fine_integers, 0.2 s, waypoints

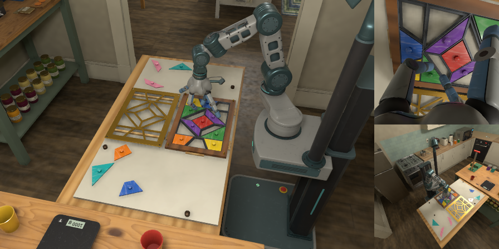R 440 -54 929, 0 0 -100, 56 83 0, 26, tips 0 -22 157, 121 0 141, 0 22 158, -121 0 141. Base. Camera 242 1056 1894, 16 -70 -70, -98 -22 0
44007,-5398,92896,-9194,-30036,-14,2559,0,-2219,15750,12137,0,14059,0,2240,15751,-12051,0,14137,0,0,0

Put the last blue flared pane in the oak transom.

46055,150,92762,-8809,-30152,8,2593,0,-2273,15738,12342,0,13885,0,2229,15756,-12321,0,13917,0,1,2
